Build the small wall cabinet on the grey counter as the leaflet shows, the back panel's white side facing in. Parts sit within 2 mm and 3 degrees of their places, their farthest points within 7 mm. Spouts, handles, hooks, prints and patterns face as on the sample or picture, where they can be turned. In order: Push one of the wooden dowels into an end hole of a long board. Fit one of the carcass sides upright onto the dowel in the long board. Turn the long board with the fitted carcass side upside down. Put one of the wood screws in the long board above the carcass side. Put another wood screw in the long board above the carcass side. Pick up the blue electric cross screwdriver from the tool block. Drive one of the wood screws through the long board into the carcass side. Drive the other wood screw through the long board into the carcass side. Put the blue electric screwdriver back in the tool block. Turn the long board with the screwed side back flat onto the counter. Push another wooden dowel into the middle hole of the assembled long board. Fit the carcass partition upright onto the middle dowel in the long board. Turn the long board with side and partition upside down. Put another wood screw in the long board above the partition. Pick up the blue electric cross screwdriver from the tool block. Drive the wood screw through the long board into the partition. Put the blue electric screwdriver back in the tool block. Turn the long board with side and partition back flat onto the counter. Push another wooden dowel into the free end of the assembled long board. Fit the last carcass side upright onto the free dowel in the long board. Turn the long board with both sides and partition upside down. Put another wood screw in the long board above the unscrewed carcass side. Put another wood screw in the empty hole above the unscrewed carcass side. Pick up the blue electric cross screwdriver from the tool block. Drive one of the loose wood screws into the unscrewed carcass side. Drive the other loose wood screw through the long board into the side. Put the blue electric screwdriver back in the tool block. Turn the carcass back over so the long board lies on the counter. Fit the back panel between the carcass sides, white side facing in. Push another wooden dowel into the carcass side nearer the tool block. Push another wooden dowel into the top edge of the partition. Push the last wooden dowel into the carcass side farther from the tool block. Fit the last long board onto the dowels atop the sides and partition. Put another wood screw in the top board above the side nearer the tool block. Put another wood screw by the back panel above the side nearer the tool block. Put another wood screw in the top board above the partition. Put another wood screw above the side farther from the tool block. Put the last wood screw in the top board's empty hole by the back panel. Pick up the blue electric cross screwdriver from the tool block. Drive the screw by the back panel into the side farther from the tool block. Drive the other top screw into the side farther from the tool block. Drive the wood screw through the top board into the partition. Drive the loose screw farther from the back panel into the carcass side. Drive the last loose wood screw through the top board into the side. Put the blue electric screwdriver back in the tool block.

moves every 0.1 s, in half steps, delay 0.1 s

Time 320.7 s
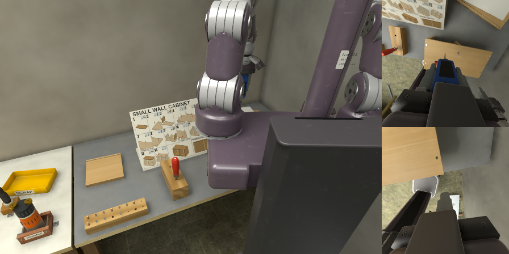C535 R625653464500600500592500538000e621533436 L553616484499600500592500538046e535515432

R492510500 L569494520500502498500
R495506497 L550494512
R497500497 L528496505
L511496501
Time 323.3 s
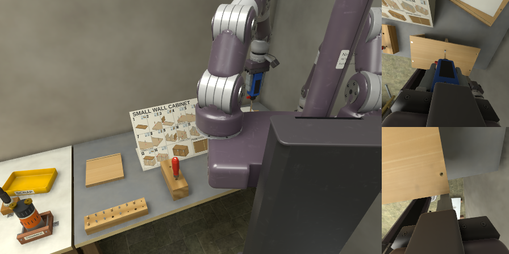C535 R621668470500600500593500537000e618547443 L568617490500600500593500538046e542521437

hold
hold
hold
L499506496
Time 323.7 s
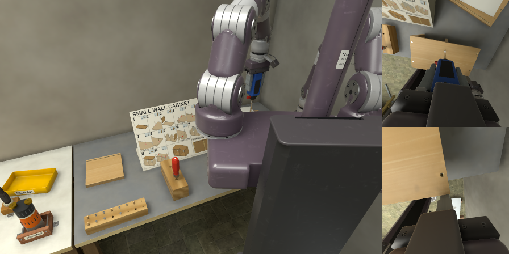C535 R621668470500600500593500537000e618547443 L568617490500600500593500538046e542521437

L499516496
L499524496
L500526498
L499526496
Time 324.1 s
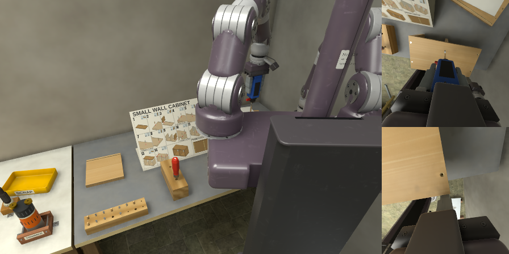C535 R621668470500600500593500537000e618547443 L568620490500600500593500538046e543523438

L499524496
L499518496
L499514496
L500514498
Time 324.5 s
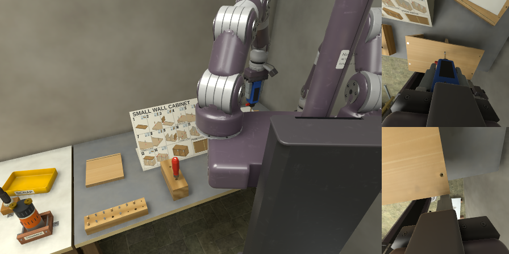C535 R621668470500600500593500537000e618547443 L568626489500600500593500538046e544526440

L498518499
L498522499
hold
L497520497
